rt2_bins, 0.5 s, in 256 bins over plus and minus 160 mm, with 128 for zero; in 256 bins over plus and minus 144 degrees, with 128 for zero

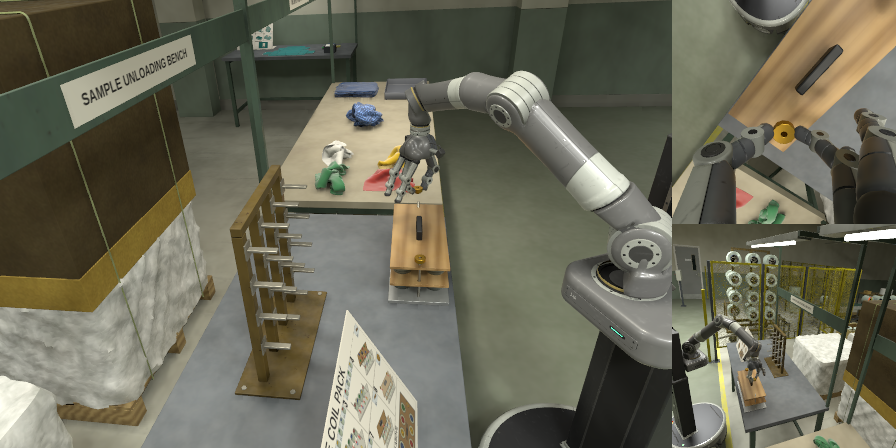R 275 -611 243, 0 1 -100, 97 22 0, 25, tips 0 -25 175, 30 100 175, 0 23 177, -30 95 176. Base. Camera 895 624 902, -23 -84 -50, -95 29 -5

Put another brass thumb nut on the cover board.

0 102 80 96 128 128 129 238 128 128 128 128 128 128 128 128 128 128 128 128 128 128 128
